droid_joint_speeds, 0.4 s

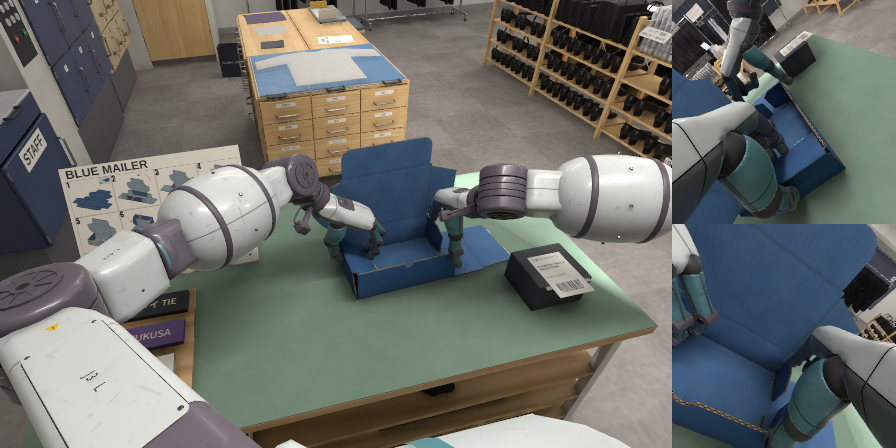R joints 88 45 -81 111 31 -73 73, 739 -121 901, 8 0 -100, 100 -2 8, 85, tips 21 -14 152, 20 129 153, 9 54 93. L joints 95 42 -85 89 104 -54 -53, 744 93 893, 7 -1 -100, -3 100 -1, 49, tips 21 -27 153, 30 -97 155, 6 -96 154. Torso joints 482. Base. Camera 89 253 1535, 76 -14 -64, -21 -98 -3

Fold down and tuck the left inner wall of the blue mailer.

[0.00, 0.00, 0.00, 0.00, 0.00, 0.00, 0.00, 0.28, 0.000, 0.000, 0.000, 0.003, -0.003, 0.002, 0.000, 0.000, 0.000, 0.00, 0.00, 0.00, 0.00, 0.00, 0.00, 0.00, 0.71, -0.002, 0.004, 0.000, 0.000, 0.000, 0.000, 0.000, 0.000, 0.000, 0.000, 0.000, 0.000, 0.000]
